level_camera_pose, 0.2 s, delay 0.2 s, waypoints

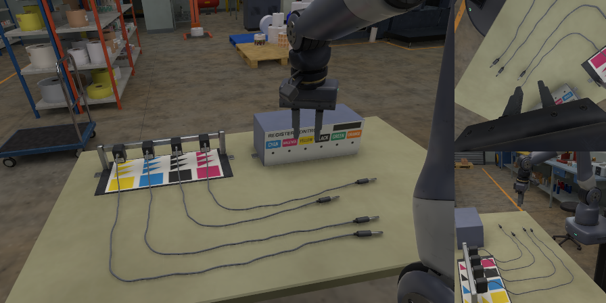R 163 315 578, 8 99 7, -93 5 36, 34. Base. Camera 545, -3 52 85, 100 5 0
R541579395508599507407505536034 B500500500

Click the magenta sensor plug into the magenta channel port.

R558589405515598510421506560032
